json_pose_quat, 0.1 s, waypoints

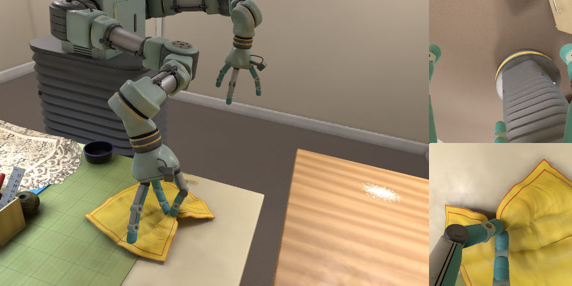R 522 -560 790, 38 -9 -92, -89 -30 -34, 68, tips 0 -5 144, 94 55 129, -9 7 145. L 521 -34 877, 0 0 -100, 0 -100 0, 142, tips 0 82 147, 71 -41 147, -71 -41 147. Camera 719 -1047 1273, -21 84 -50, 95 30 10
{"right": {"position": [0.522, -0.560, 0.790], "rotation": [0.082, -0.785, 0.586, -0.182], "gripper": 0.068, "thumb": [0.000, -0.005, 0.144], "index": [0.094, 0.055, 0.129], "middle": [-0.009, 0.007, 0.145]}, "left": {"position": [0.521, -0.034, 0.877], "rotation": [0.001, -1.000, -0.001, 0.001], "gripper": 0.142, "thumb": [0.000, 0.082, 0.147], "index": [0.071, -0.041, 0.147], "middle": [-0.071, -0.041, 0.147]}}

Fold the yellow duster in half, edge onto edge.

{"right": {"position": [0.510, -0.556, 0.791], "rotation": [0.118, -0.766, 0.572, -0.268], "gripper": 0.053, "thumb": [0.000, 0.002, 0.140], "index": [0.095, 0.055, 0.129], "middle": [0.002, -0.002, 0.138]}, "left": {"position": [0.521, -0.035, 0.877], "rotation": [0.000, -1.000, -0.001, 0.001]}}
